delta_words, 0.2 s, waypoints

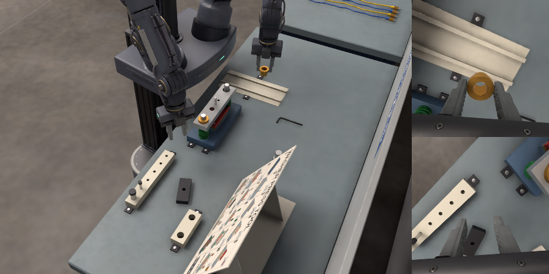R -96 1014 947, 0 100 0, 92 0 40, 37. L 225 1035 1315, 0 100 0, 98 0 -18, 37. Base. Camera 1165, 0 74 68, 100 0 0

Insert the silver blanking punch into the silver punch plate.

R left 30 down 10 near 36 cw 9 tipleft 1 L left 39 up 19 near 28 tipaway 0 close 10 B500500500
